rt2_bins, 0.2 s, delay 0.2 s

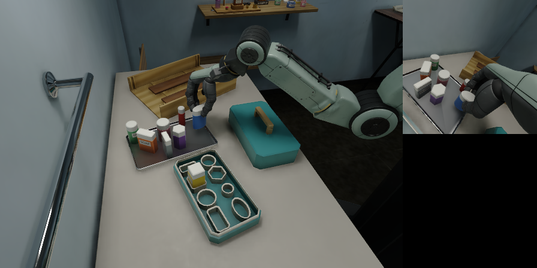R 641 -265 105, 15 8 -98, 50 -87 1, 21, tips 20 35 148, 31 75 150, 8 75 150, -13 49 73. Base. Camera 739 336 553, -13 -73 -67, -99 17 0

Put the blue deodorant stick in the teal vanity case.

0 124 154 131 127 128 156 242 128 128 128 128 128 128 128 128 128 128 128 127 128 128 128
